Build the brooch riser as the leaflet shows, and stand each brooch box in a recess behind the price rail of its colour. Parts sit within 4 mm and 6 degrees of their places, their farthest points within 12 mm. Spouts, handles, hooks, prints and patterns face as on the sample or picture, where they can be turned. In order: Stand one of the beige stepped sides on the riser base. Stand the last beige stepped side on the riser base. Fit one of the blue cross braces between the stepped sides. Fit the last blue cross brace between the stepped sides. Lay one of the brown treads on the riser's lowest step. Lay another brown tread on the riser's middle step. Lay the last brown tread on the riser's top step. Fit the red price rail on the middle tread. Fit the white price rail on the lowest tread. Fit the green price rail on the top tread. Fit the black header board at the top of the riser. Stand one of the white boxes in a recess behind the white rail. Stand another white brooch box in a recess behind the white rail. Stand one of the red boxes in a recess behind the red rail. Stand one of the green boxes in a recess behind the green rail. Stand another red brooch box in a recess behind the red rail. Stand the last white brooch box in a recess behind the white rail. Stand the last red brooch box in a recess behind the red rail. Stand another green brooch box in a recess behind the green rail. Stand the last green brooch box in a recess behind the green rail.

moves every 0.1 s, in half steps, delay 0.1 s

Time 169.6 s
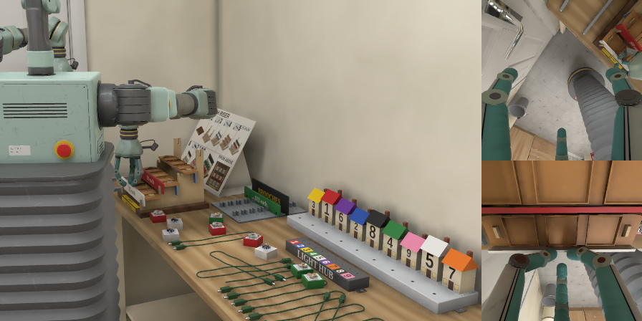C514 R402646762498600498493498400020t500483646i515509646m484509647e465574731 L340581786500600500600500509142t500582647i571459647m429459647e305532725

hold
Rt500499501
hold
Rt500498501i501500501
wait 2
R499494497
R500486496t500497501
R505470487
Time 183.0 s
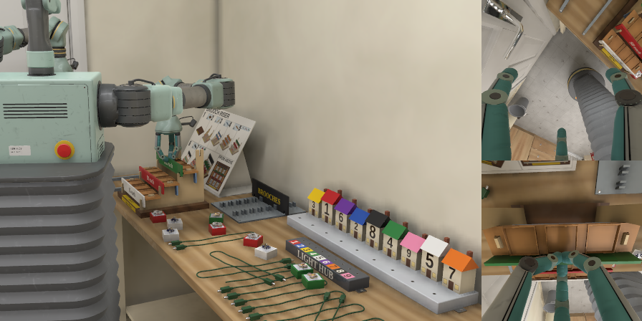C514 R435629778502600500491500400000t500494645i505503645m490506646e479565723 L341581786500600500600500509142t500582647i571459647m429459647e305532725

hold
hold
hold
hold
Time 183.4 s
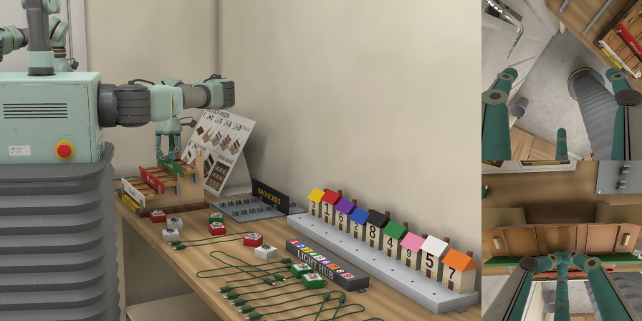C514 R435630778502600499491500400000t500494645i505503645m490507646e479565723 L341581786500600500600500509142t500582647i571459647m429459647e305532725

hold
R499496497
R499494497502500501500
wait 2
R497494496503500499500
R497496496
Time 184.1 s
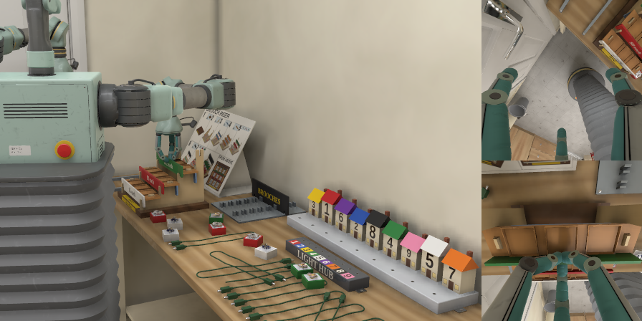C514 R435630778501600500491500400000t500494645i505503645m490507646e479565723 L341582786500600500600500509142t500582647i571459647m429459647e305532725

R497498496
R499500497502500501500
hold
R499502497
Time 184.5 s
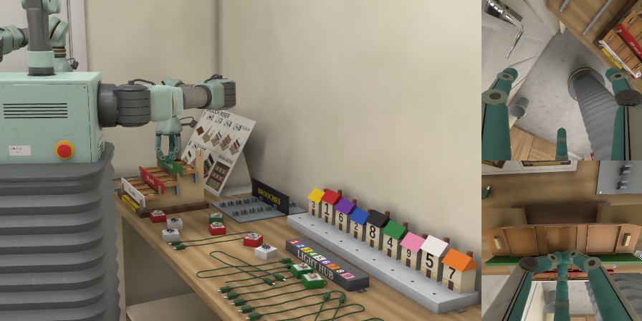C514 R435630778501600501491501400000t500494645i505503645m490507646e479565723 L341581786500600500600500509142t500582647i571459647m429459647e305532725

hold
hold
hold
hold
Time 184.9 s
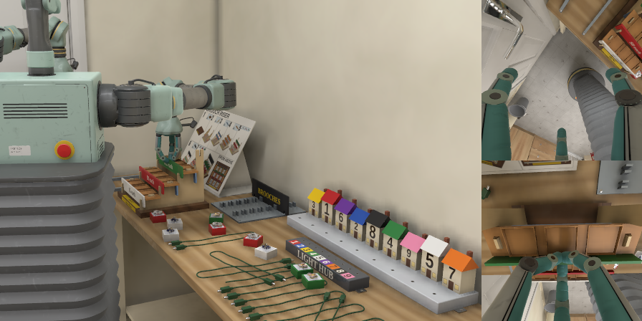C514 R435630778501600501491501400000t500494645i505503645m490507646e480566723 L341581786500600500600500509142t500582647i571459647m429459647e305532725

hold
Rt500514492i482490487m519488487
Rt500501500i499500500m501500500
Rt500498500i501501500m499501500
Rt500497500i502501500m498501500
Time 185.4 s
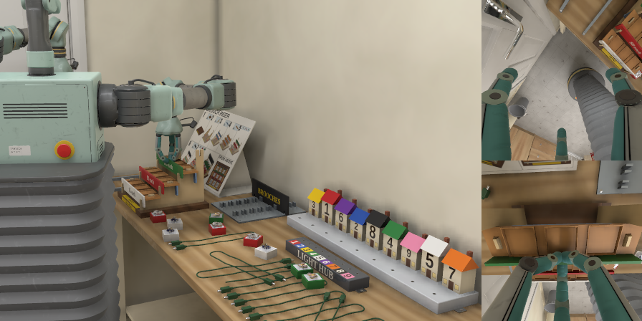C514 R435630778501600501491501400001t500494646i506503646m489507647e480566723 L341581786500600500600500509142t500582647i571459647m429459647e305532725

Rt500497499i503502499m498501499
Rt500493500i508504500m495502499
Rt500492501i509505501m494502499
Rt500493501i509506502m496501500
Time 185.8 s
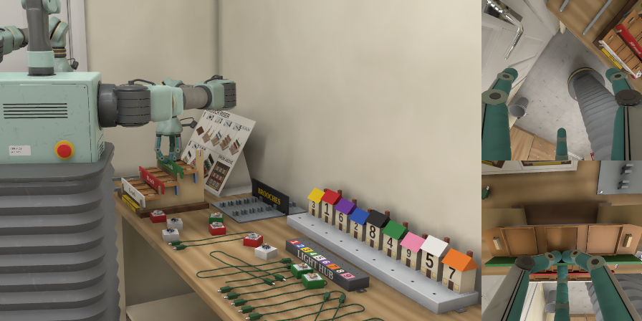C514 R435630778501600501491501400009t500489645i509505645m486509646e480566723 L341582786500600500600500509142t500582647i571459647m429459647e305532725

Ri507505502m500499501
Ri502501500
Ri499500500m502499500
R497494496
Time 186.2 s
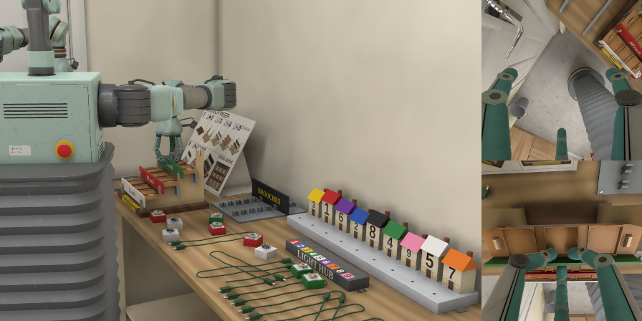C514 R435630778501600501491501400022t500482646i517510647m483510647e480566723 L341581786500600500600500509142t500582647i571459647m429459647e305532725

R497488496i499499500
R497478496
R494470495
R488468494
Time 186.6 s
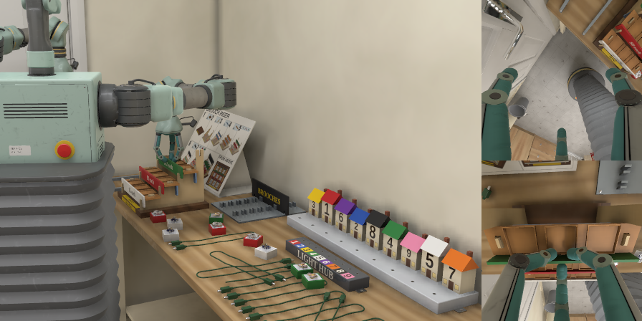C514 R435629777501600501491501400020t500482646i516509646m484509647e480565723 L341581786500600500600500509142t500582647i571459647m429459647e305532725

R482476491
R480492490
R485506490
R490516493
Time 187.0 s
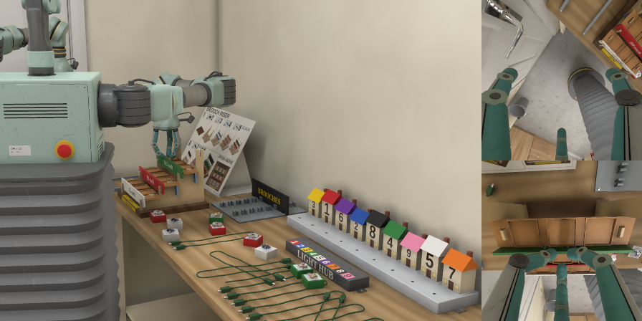C514 R432626776501600501491501400020t500482646i516509646m484509647e479563723 L341581786500600500600500509142t500582647i571459647m429459647e305532725

R496516495
R497514496
hold
hold
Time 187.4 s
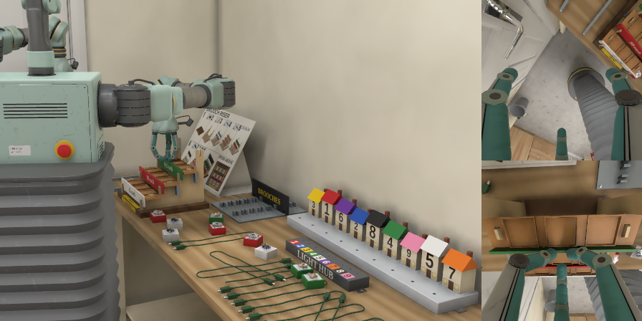C514 R432628776501600501491501400020t500483646i515508646m484509647e479565723 L341581786500600500600500509142t500582647i571459647m429459647e305532725

Ri500501501
hold
Rt500499501
hold
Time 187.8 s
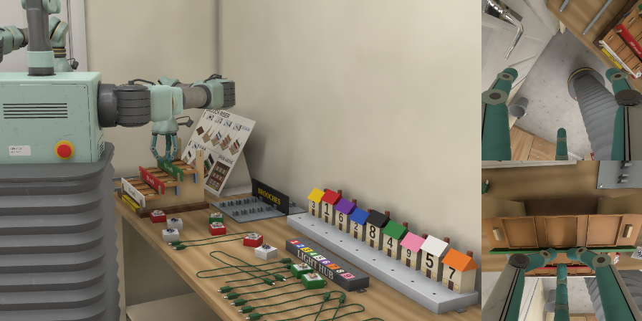C514 R432629776501600501491501400020t500482646i515509646m484509647e479565723 L341581786500600500600500509142t500582647i571459647m429459647e305532725

hold
R499492497i501501500
R499482497
R499456497
R499432497
R506410497
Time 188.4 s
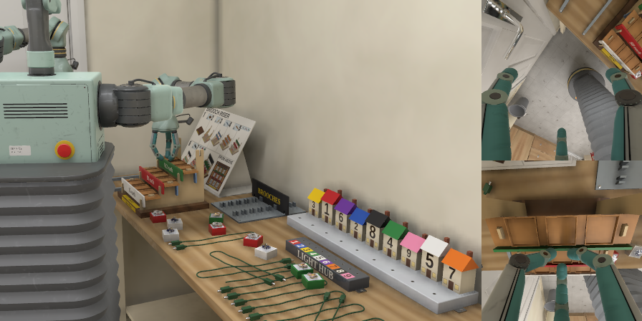C514 R432626776501600501491501400021t500482647i516510647m484509647e479564723 L341582786500600500600500509142t500582647i571459647m429459647e305532725

R520406492i500499500
R544422489501500498500
R571448485
R601478480500500496500
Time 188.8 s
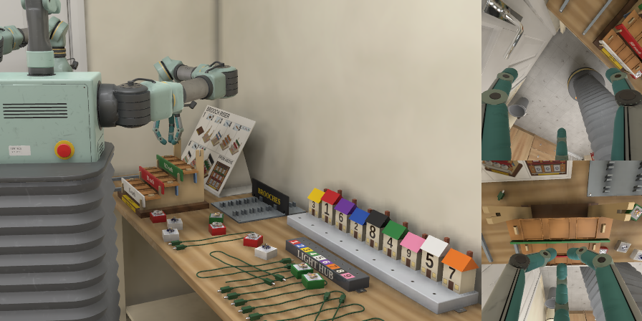C514 R436612775501600502491502400021t500482647i516509647m484509647e481556721 L340581786500600500600500509142t500582647i571459647m429459647e305532725

R618500478500500496500
R630512475503500495500
R633518474503500495500
R633518474503500495500
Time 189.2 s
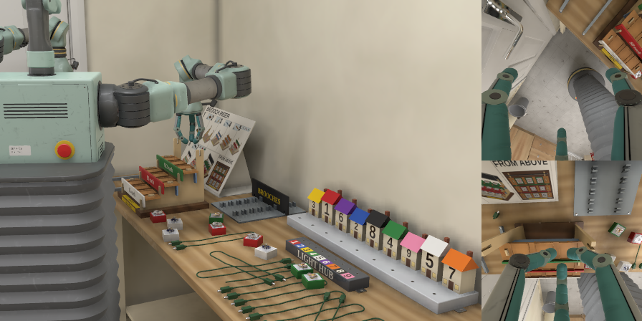C514 R456612772503600502491503400021t500482647i516509647m484509647e491555713 L341581786500600500600500509142t500582647i571459647m429459647e305532725

R633518474501498494500
R633518474
R633518474501500494500
R633518474503500495500
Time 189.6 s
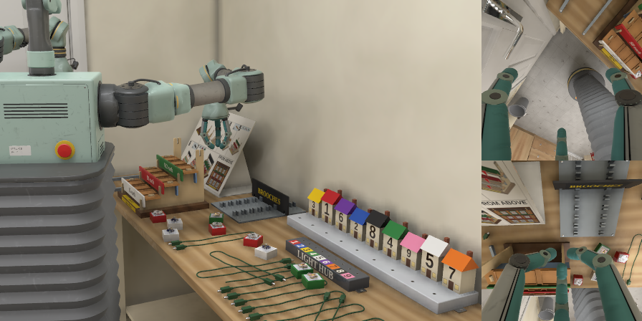C514 R478615769506600503492503400021t500482647i516509647m484509647e500557702 L341581786500600500600500509142t500582647i571459647m429459647e305532725

R633518474503500495500
R635518475503500495500
R632520476503500495500
R620530477
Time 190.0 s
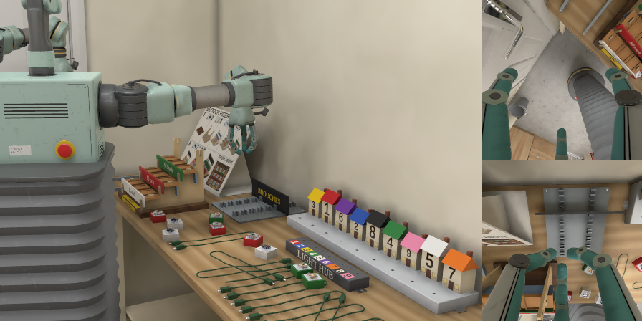C514 R501619765508600504492505400021t500482647i516509647m484509647e505559693 L341581786500600500600500509142t500582647i571459647m429459647e305532725

R603542479503498495500
R575564485
R548582489
R524588492
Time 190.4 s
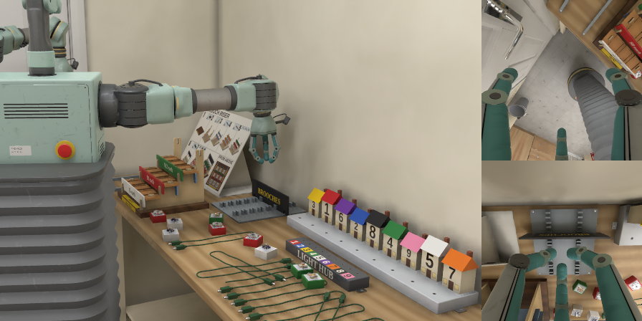C514 R518627762511599505493506400021t500482647i516509647m484509647e508562688 L341581786500600500600500509142t500582647i571459647m429459647e305532725

R509580496
R499560497
R496540498
R496522498
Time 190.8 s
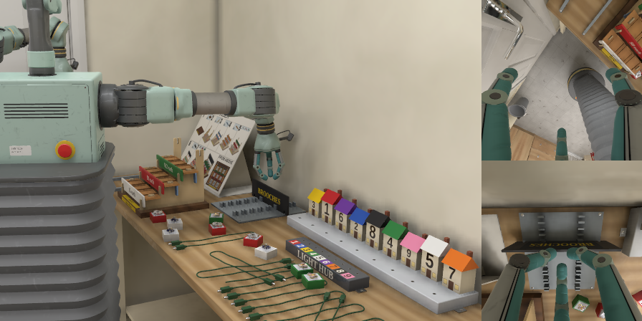C514 R520641762511599505493506400021t500482647i516509647m484509647e507566689 L341582786500600500600500509142t500582647i571459647m429459647e305532725

R497510496
hold
hold
hold
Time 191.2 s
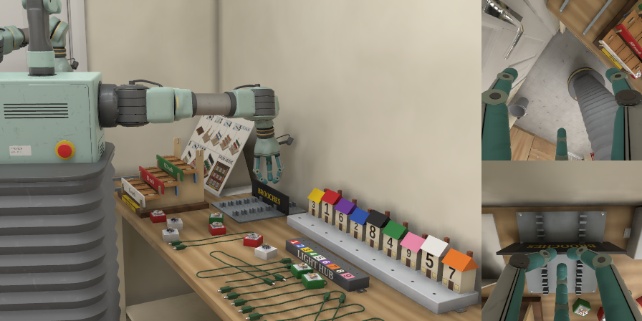C514 R520643762511599506493506400021t500482647i516509647m484509647e507568690 L341581786500600500600500509142t500582647i571459647m429459647e305532725

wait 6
R498498499
R498502499
R500508500
R501514498
R501520498499500497500
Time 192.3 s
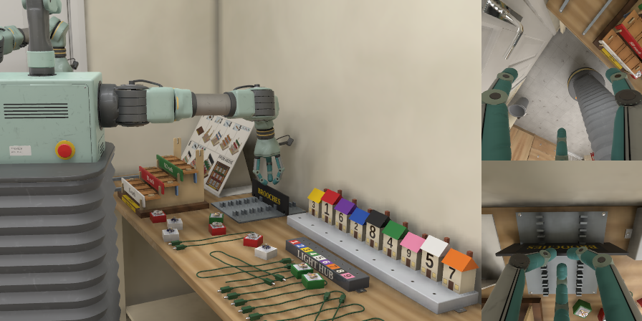C514 R520644762511599506493506400021t500482647i516509647m484509647e507568690 L341581786500600500600500509142t500582647i571459647m429459647e305532725

R501524498
R501522498
R499520497
R497514496
